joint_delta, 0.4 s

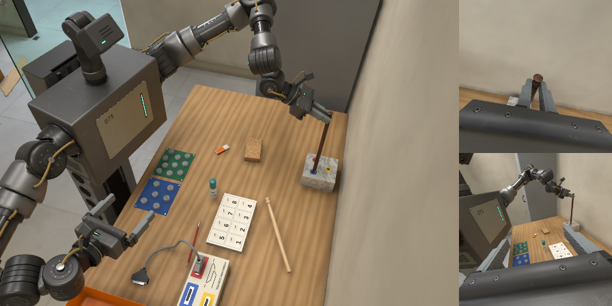R joints 30 71 -2 126 -42 53 -100, 370 -254 392, -6 99 -13, 100 7 7, 110. L joints 128 40 -125 117 -65 -41 -6, 654 345 342, 86 22 -46, 24 -97 0, 15. Torso joints 692. Base. Camera 826 -547 1145, -34 57 -75, 86 51 0

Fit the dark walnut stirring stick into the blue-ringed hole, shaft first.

R500500498499499500498500 L454508514502501460497485 T501 B500500500
